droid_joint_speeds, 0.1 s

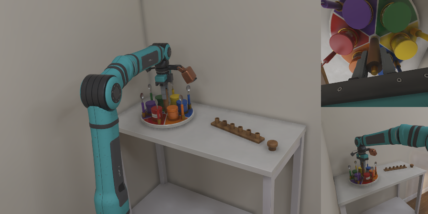R joints 25 3 95 0 82 88, 627 -269 974, 0 0 -100, 92 -40 0, 25. Base. Camera -1040 -204 1690, 91 -2 -42, -7 -99 -11

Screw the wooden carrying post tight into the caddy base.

[-0.01, 0.00, 0.00, -0.01, 0.00, 1.92, 0.88, 0.000, 0.000, 0.00]
